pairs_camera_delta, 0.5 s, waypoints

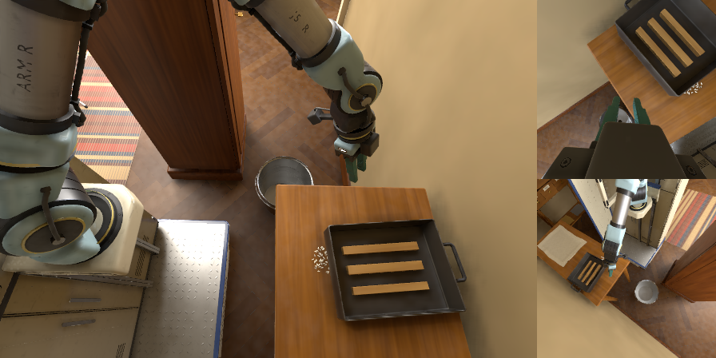R 203 -17 579, 32 53 79, -63 74 -24, 24. Camera 1379, 2 -43 -90

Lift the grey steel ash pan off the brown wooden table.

position x=+138 y=+132 z=-41 rotation rx=-4.0 ry=+17.9 rz=+27.8
